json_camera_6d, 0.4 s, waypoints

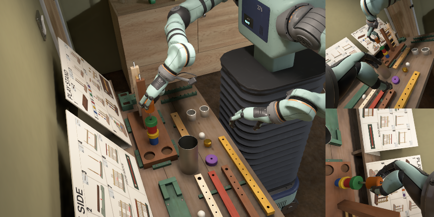R -43 -15 1048, -25 56 79, -68 48 -55, 27, tips 12 18 104, 18 57 105, 3 59 105. L 257 52 961, -11 53 84, 98 22 -1, 57, tips 12 -4 105, 18 -74 106, 3 -74 105. Base. Camera 882, -9 -76 -64
{"right": {"position": [-0.043, -0.015, 1.048], "rotation": [0.686, 0.679, -0.262, -0.683, 0.477, -0.553], "gripper": 0.027, "thumb": [0.012, 0.018, 0.104], "index": [0.018, 0.057, 0.105], "middle": [0.003, 0.059, 0.105]}, "left": {"position": [0.257, 0.052, 0.961], "rotation": [0.191, -0.820, 0.540, 0.976, 0.219, -0.013], "gripper": 0.057, "thumb": [0.012, -0.004, 0.105], "index": [0.018, -0.074, 0.106], "middle": [0.003, -0.074, 0.105]}, "base": [0.000, 0.000, 0.000]}

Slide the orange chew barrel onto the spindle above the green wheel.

{"right": {"position": [-0.041, 0.017, 1.075], "rotation": [0.687, 0.678, -0.263, -0.682, 0.476, -0.556], "gripper": 0.012, "thumb": [0.012, 0.026, 0.102], "index": [0.018, 0.053, 0.104], "middle": [0.003, 0.056, 0.104]}, "left": {"position": [0.257, 0.052, 0.961], "rotation": [0.191, -0.819, 0.540, 0.976, 0.220, -0.013], "gripper": 0.058, "thumb": [0.012, -0.004, 0.105], "index": [0.018, -0.074, 0.106], "middle": [0.003, -0.074, 0.105]}, "base": [0.000, 0.000, 0.000]}
